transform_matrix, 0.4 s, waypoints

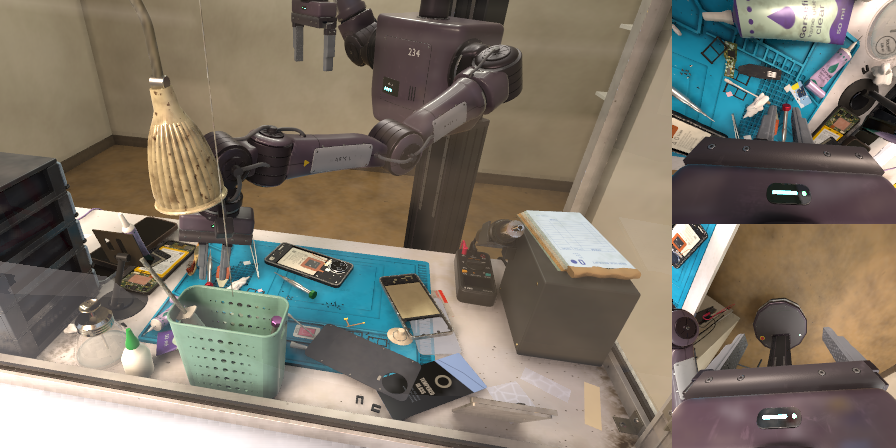R 363 -66 316, 0 0 -100, 0 -100 0, 110. L 740 204 45, 15 -8 -99, 90 -40 17, 21. Camera 922 775 494, -52 -68 -52, -81 59 5
right matrix: 1.000 0.000 -0.002 0.363 0.000 -1.000 -0.001 -0.066 -0.002 0.001 -1.000 0.316; gripper: 0.110
left matrix: 0.409 0.900 0.150 0.740 0.912 -0.400 -0.084 0.204 -0.016 0.171 -0.985 0.045; gripper: 0.021

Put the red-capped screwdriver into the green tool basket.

right matrix: 1.000 0.000 -0.001 0.363 0.000 -1.000 -0.001 -0.066 -0.001 0.001 -1.000 0.316
left matrix: 0.408 0.900 0.154 0.751 0.913 -0.399 -0.084 0.202 -0.014 0.175 -0.984 0.016
